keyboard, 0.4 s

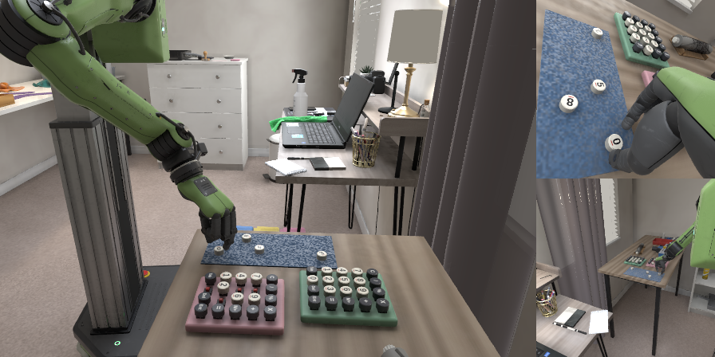R -100 400 663, 0 100 0, 81 0 -59, 16, tips 15 25 125, 15 69 126, 7 44 74, -10 40 66. Base. Camera 434, 0 37 93, 100 -1 0

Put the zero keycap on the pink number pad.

> d1 f14
